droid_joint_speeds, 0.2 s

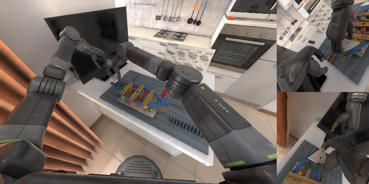R joints 89 -11 -82 42 88 -58 -9, 568 190 1094, 0 0 -100, 49 87 0, 58, tips 15 11 124, 24 84 125, 6 85 125, -10 43 56, -22 42 50. L joints 78 28 -33 44 71 -90 -48, 638 291 1134, 0 0 -100, -59 81 0, 25, tips 15 -27 124, 24 -66 125, 6 -67 125, -10 -41 66, -21 -39 60. Torso joints 390. Base. Head 3 47. Camera 74 8 1482, 68 3 -73, 5 -100 0

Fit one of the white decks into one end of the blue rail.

[-0.14, -0.20, 0.08, -0.38, 0.06, 0.04, -0.42, 0.55, 0.000, 0.000, 0.000, 0.000, 0.000, 0.000, 0.000, 0.000, 0.000, 0.000, 0.000, 0.000, 0.000, 0.000, 0.000, 0.00, 0.00, 0.00, 0.01, 0.00, 0.00, 0.01, 0.74, 0.000, 0.000, 0.000, 0.000, 0.000, 0.000, 0.000, 0.000, 0.000, 0.000, 0.000, 0.000, 0.000, 0.000, 0.000, 0.000, 0.000, 0.000, 0.00, 0.00, 0.00]
